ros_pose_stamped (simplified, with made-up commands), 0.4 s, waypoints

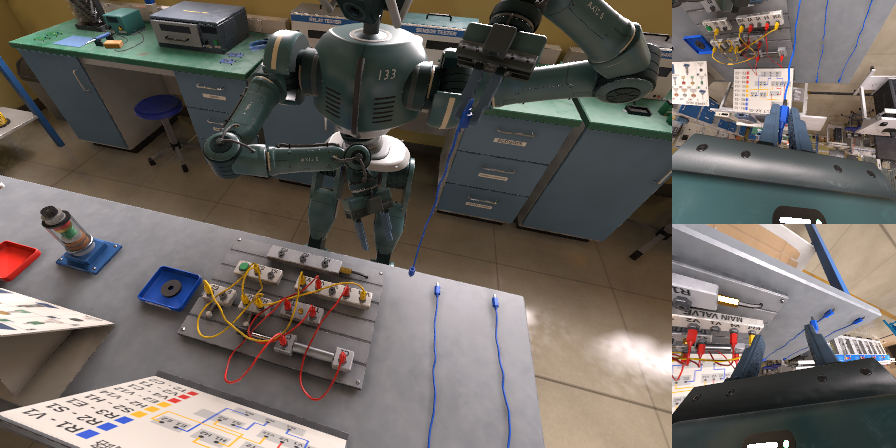R 362 115 110, 46 40 -79, -65 76 1, 56. L 362 223 463, 61 -22 -76, 34 94 0, 13. Base. Camera 860 141 710, -65 -17 -74, -27 96 1
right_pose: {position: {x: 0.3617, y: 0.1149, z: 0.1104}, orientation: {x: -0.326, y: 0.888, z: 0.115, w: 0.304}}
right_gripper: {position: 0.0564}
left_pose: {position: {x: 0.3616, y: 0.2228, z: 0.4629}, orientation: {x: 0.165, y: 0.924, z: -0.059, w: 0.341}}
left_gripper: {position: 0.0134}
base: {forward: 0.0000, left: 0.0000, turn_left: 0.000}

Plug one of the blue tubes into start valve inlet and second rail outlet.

right_pose: {position: {x: 0.3610, y: 0.1532, z: 0.1042}, orientation: {x: -0.358, y: 0.868, z: 0.129, w: 0.319}}
left_pose: {position: {x: 0.3615, y: 0.2230, z: 0.4916}, orientation: {x: 0.164, y: 0.923, z: -0.060, w: 0.343}}
left_gripper: {position: 0.0004}
